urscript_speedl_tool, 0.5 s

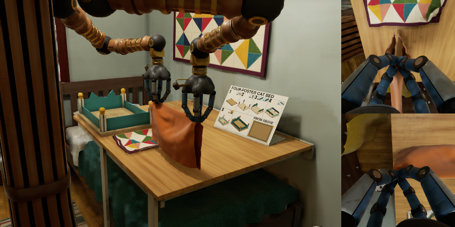R 116 361 1146, 0 100 0, 23 0 97, 4, tips 0 -10 178, 16 0 179, -1 14 177, -13 -1 180. L -61 360 1434, 1 100 1, 23 -1 97, 5, tips 0 10 179, 13 1 179, 0 -15 179, -16 -1 178. Base. Camera 645, 0 29 96, 100 -2 0

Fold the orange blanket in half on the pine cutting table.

speedl(in_tool([0.073, -0.075, 0.000, 0.00, 0.00, 0.00]), a=5) # right
rq_move(255) # right
set_thumb([0.000, 0.000, 0.000]) # right
set_index([0.000, 0.000, 0.000]) # right
set_middle([0.000, 0.000, 0.000]) # right
set_ring([0.000, 0.000, 0.000]) # right
speedl(in_tool([0.073, -0.074, 0.000, 0.00, 0.00, 0.00]), a=5) # left
rq_move(255) # left
set_thumb([0.000, 0.000, 0.000]) # left
set_index([0.000, 0.000, 0.000]) # left
set_middle([0.000, 0.000, 0.000]) # left
set_ring([0.000, 0.000, 0.000]) # left
set_base([0.000, 0.000, 0.000])
